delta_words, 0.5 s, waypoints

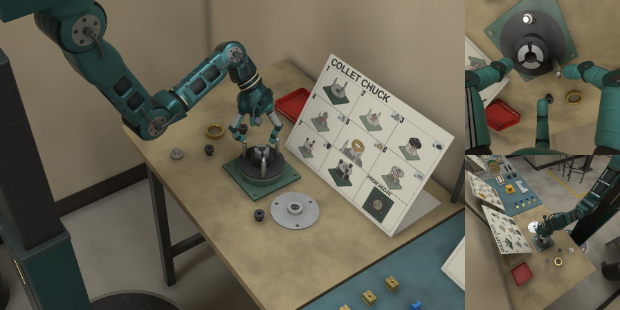R 45 1130 1236, 0 100 0, -89 0 45, 72, tips 0 -52 153, 34 19 146, -36 21 149. Base. Camera 2101, -1 70 71, 100 1 0

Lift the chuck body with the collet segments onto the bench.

R right 20 down 5 near 24 tipaway 0 close 25t500521487i493496490m510494486 B500500500
